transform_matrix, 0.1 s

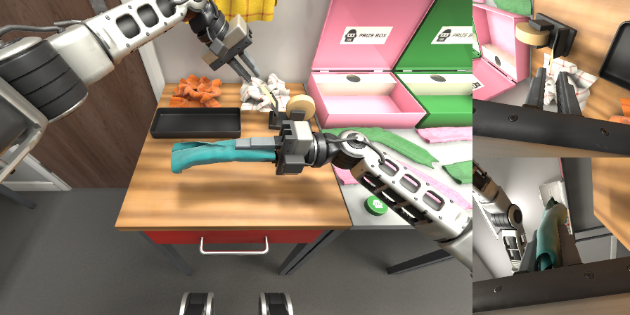R 377 -9 937, 0 100 0, 0 0 -100, 22. L 605 -38 963, 8 -63 -77, 9 78 -63, 16. Base. Head 0 52. Camera 115 0 1249, 62 0 -79, 0 -100 0
right matrix: 1.000 -0.002 0.002 0.377 -0.002 -0.002 1.000 -0.009 -0.002 -1.000 -0.002 0.937; gripper: 0.022
left matrix: -0.993 0.091 0.078 0.605 0.022 0.775 -0.631 -0.038 -0.118 -0.625 -0.772 0.963; gripper: 0.016
base: 0.000 0.000 0.000
head: 0.000 0.908

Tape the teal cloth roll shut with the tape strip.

right matrix: 1.000 -0.001 0.002 0.377 -0.002 0.003 1.000 -0.009 -0.001 -1.000 0.003 0.938; gripper: 0.012
left matrix: -0.993 0.091 0.078 0.607 0.021 0.776 -0.631 -0.047 -0.118 -0.624 -0.772 0.953
